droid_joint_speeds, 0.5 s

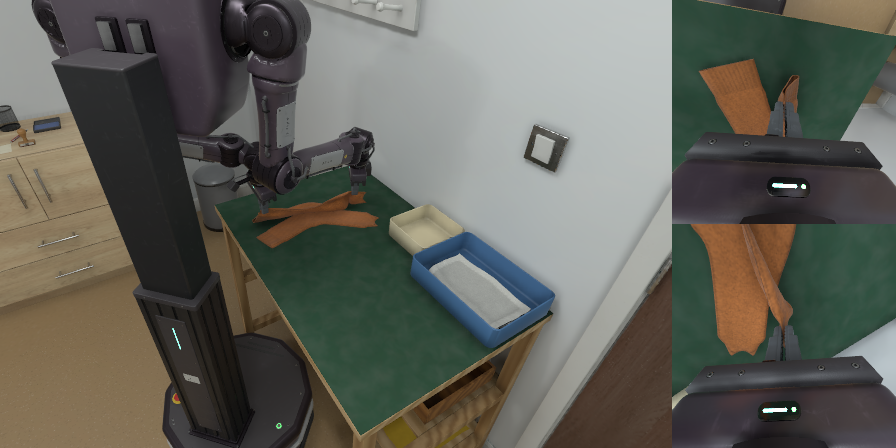R joints -2 -7 23 87 -13 -73 59, 456 -297 78, 21 9 -97, 92 34 22, 3. L joints 10 12 -70 88 -13 -82 41, 286 -43 69, 17 9 -98, 66 73 18, 3. Torso joints 945. Base. Camera -658 -532 803, 77 21 -61, 26 -96 1

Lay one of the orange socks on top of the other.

[-0.06, 0.02, 0.14, -0.12, 0.12, 0.01, 0.07, 0.95, -0.07, -0.16, -0.16, -0.22, 0.24, 0.08, 0.24, 0.95, 0.000, 0.000, 0.000, 0.000]
